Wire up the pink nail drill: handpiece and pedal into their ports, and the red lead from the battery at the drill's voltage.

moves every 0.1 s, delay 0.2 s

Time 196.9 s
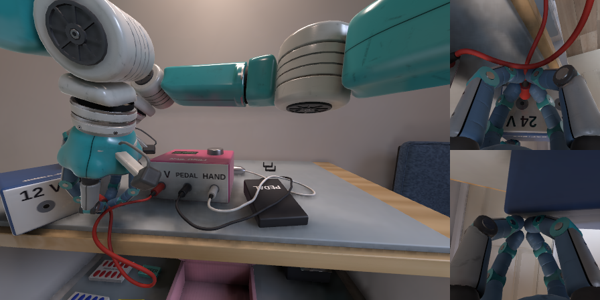C512 R423516329425564486477454414008t500489623i508500622m500511623r489500623e530482309 L453529303467592521519528406010t500509621i508500621m500486622r485500622e402460276

Ri505500502
hold
Ri506500502 L499499501
Ri507500503
Rt500499500
Ri508500503
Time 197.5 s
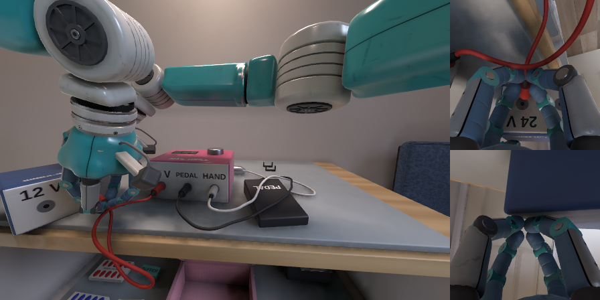C512 R423516329425564486477454414008t500490623i508500622m500511623r489500623e530482309 L453529304467592521519528406010t500509621i508500621m500486622r485500622e402460276

Ri508500503
Ri509500503
Ri509500504 L498499501
R499505500 L495498504499499499500
Ri510500504 L493498506498499498500
L492498507
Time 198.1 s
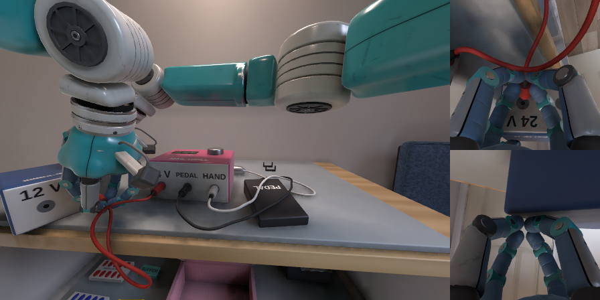C512 R423516329425564486477454414009t500489623i509500623m500511623r489500623e529482309 L452529305467592520520528406010t500509621i508500621m500486622r485500622e401460276

Ri510500504 L489498509499500499500
Ri511500504 L485497510e490495494
L485497509
hold
